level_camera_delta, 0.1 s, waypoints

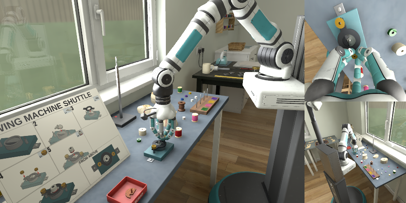R 33 453 798, 0 100 0, 24 0 97, 11, tips 0 -14 146, 12 -4 146, 10 7 146, 0 14 146, -15 -5 147. Base. Camera 506, -1 35 94, 100 3 0

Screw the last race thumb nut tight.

R502500500500583500489t500508496i492503496m487494493r501485493l514503492 B500500500
